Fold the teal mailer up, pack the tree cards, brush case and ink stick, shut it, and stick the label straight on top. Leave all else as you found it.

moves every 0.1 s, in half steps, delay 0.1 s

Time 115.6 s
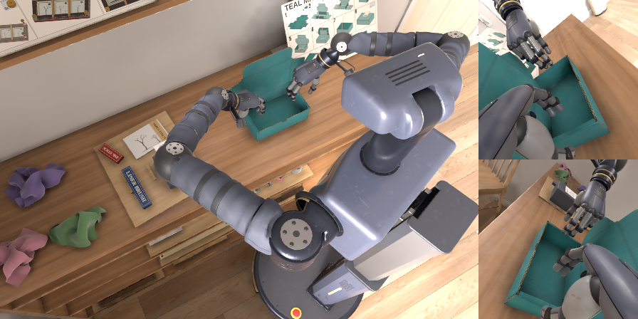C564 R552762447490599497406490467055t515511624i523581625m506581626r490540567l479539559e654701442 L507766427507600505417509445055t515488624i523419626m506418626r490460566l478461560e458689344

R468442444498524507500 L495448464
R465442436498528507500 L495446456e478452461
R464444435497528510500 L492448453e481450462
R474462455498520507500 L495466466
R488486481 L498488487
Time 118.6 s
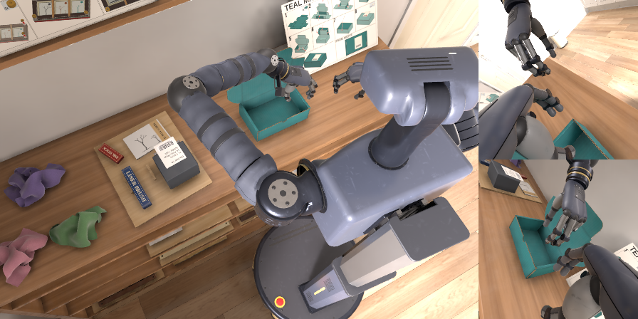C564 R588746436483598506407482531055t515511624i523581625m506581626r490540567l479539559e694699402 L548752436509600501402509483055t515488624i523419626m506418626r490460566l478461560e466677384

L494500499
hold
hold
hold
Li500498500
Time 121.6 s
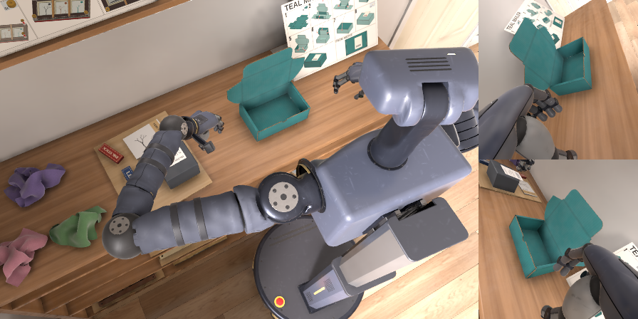C564 R587746436483598506407482531055t515511624i523581625m506581626r490540567l479539559e694700403 L469749391504600503447504416057t515492625i521420626m504420625r488420622l473417609e441687294

L392494439497468502500t500493500i500506499m500503499
L392496439497468502500t500496500i500501500m500501500
L392496439498466501500e537530440
L392496439498466501500
L392496439497468502500t500499500
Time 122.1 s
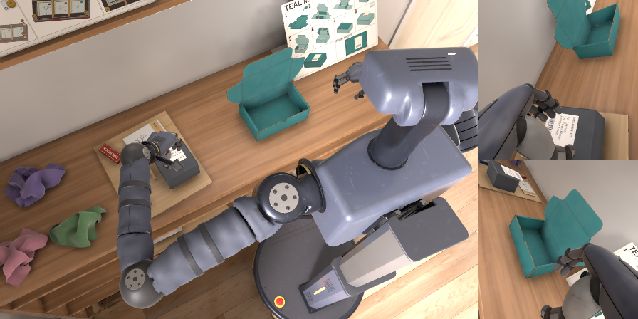C564 R587746436483598506407482531055t515511624i523581625m506581626r490540567l479539559e694700403 L440747375502600503475503403050t515486625i521421626m504421625r488420622l473418610e451695275

L392496439497468502500
L392496439497466502500e517512480
L392496439497466502500e514512485
L392496439497468502500e507506492
L405496447498472501500
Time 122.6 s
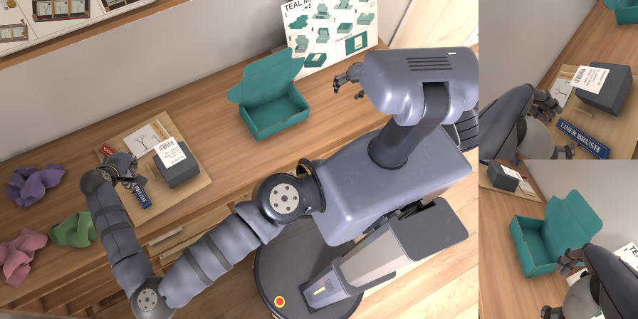C564 R587746436483598506407482531055t515511624i523581625m506581626r490540567l479539559e694700403 L410746358501600501506500400050t515486625i521421626m504421625r488420622l473418610e455697269

L446498471498484501500
hold
L501498502
hold
hold
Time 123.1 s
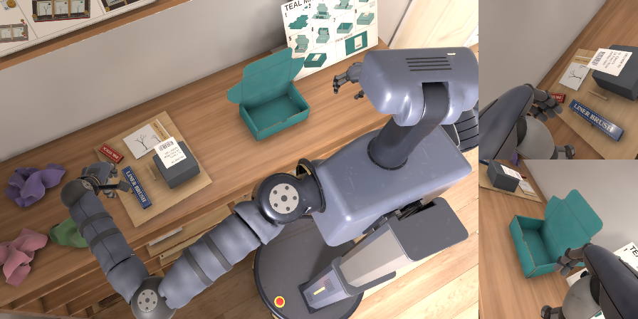C564 R587746436483598506407482531055t515511624i523581625m506581626r490540567l479539559e694700403 L404746354500600500513500401050t515486625i521421626m504421625r488420622l473418610e455697270

hold
L500500503
L501500504
hold
hold
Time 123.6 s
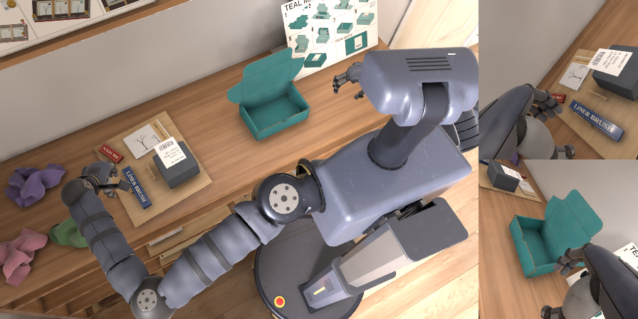C564 R587746436483598506407482531055t515511624i523581625m506581626r490540567l479539559e694700403 L404746354500600500513500401050t515486625i521421626m504421625r488420622l473418610e455697270

L502500499
Lt500498500i500502500m500502500r500502500
L502508503500510500500t500496500m500501500r500504500l500504500
L506520508500524500500t500499500r500501500l500501500
L506526511500532500500t500496499i500503499m500502499r500502500l500503500
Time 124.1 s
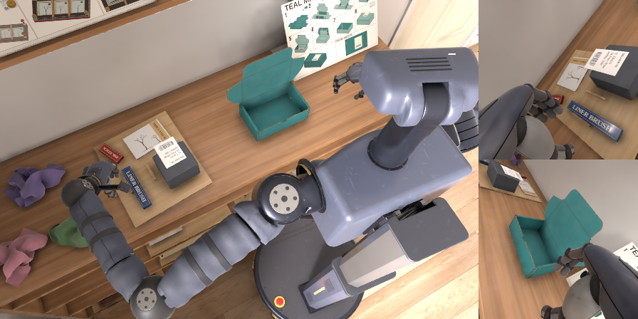C564 R587746436483598506407482531055t515511624i523581625m506581626r490540567l479539559e694700403 L404748355500600500504500400046t515483625i521423626m505422625r488423622l473420610e453696271

L507528512500534500500t501488498i500508499m500504499
L507528512500534500500t500499500i500501500m499500500
L508528511500534500500m499500501
L508528511500534500500
L507528510500534500500m500501500
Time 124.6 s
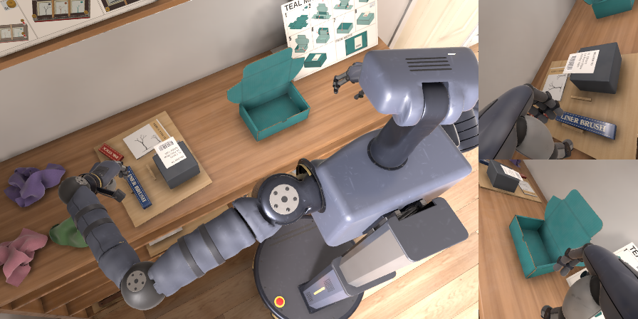C564 R587746436483598506407482531055t515511624i523581625m506581626r490540567l479539559e694700403 L406756358500600500473500404042t515481624i521425625m504424625r488423622l473422610e448694279

L507528510500534500500
L507528510500534500500
L508528511500534500500
L507528512500534500500
L507528512500534500500
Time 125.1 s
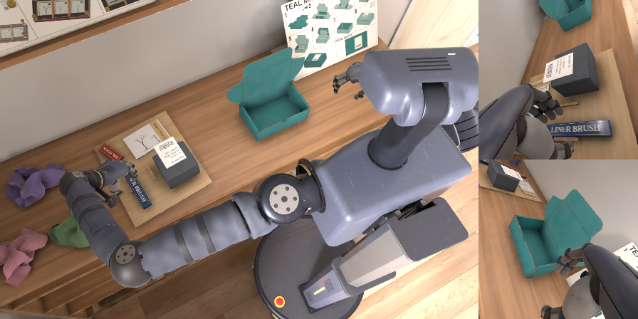C564 R587746436483598506407482531055t515511624i523581625m506581626r490540567l479539559e694700403 L408763361500600500444500417042t515482624i521425626m504424625r488423622l473422610e442689290

L508528511500536500500
Re499500498 L508528511500536500500e484494552
L508528511500534500500e488504551
L509536508500530500500e490510547
L504538509500524500500e494514542
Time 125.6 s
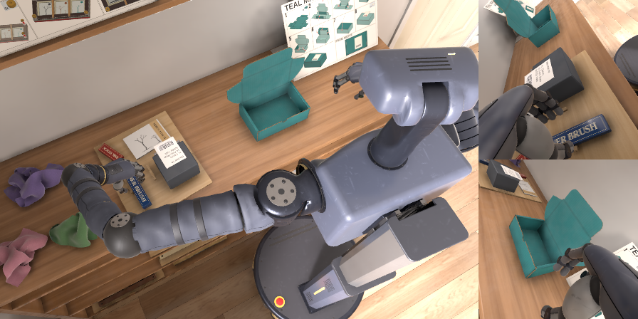C564 R587746436483598506407482531055t515511624i523581625m506581626r490540567l479539559e694700403 L410772364500600500421500439042t515482624i521425626m504424625r488423622l473422610e438688304

L502530503500514500500
hold
hold
hold
L500500500
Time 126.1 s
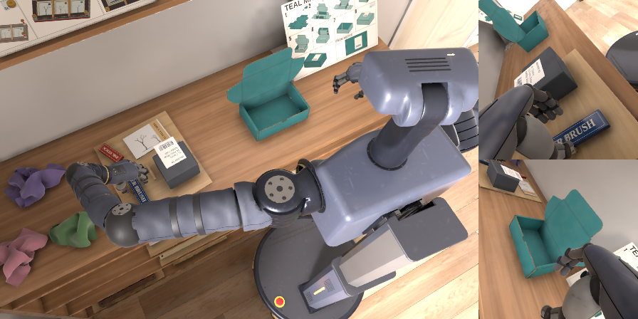C564 R587746436483598506407482531055t515511624i523581625m506581626r490540567l479539559e694700403 L411775365500600500417500444042t515482624i521425626m504424625r488423622l473422610e438690307

L500508500
L500526500
L500540500
L501542502
L501538502
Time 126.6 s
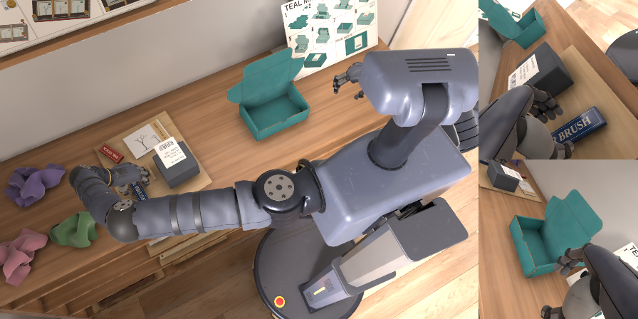C564 R587746436483598506407482531055t515511624i523581625m506581626r490540567l479539559e694700403 L411783365500600500417500444042t515482624i521425626m504424625r488423622l473422610e437692311

L501534502e499524516
L502526499
L500514497
L500504500
hold
